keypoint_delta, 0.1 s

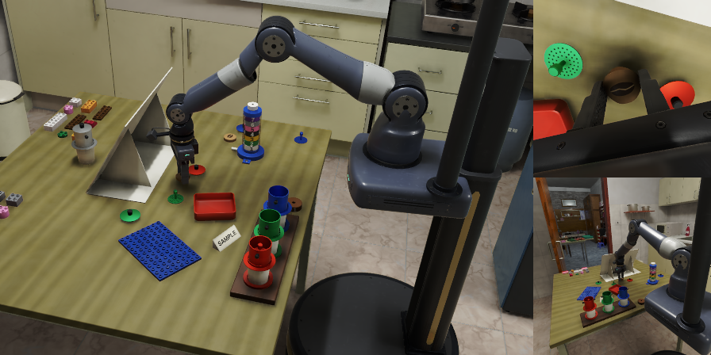R -196 997 1443, 0 100 0, -33 0 94, 41. Base. Camera 1813, 3 57 82, 100 -5 0

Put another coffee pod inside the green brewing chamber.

R502452498495499502503500495 B500500500
